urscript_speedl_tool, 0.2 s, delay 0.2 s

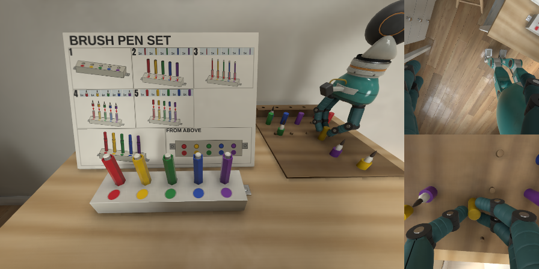R 352 234 340, 0 100 1, -18 -1 98, 9, tips 0 -13 145, 12 13 146, -12 14 146. L -410 -140 -46, 1 100 0, 91 -1 41, 126, tips 0 75 145, 12 -74 147, -12 -74 147. Base. Head -24 37. Camera 278, 0 60 80, 100 0 0

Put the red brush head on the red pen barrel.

speedl(in_tool([0.000, 0.000, 0.000, 0.00, 0.00, 0.00]), a=5) # right
rq_move(208) # right
set_thumb([0.000, -0.011, 0.000]) # right
set_index([0.000, 0.010, 0.000]) # right
set_middle([0.000, 0.006, 0.000]) # right
speedl(in_tool([0.000, 0.000, 0.000, 0.00, 0.00, 0.00]), a=5) # left
rq_move(0) # left
set_thumb([0.000, 0.000, 0.000]) # left
set_index([0.000, 0.000, 0.000]) # left
set_middle([0.000, 0.000, 0.000]) # left
set_base([0.000, 0.000, 0.00])
set_head([0.00, 0.00])
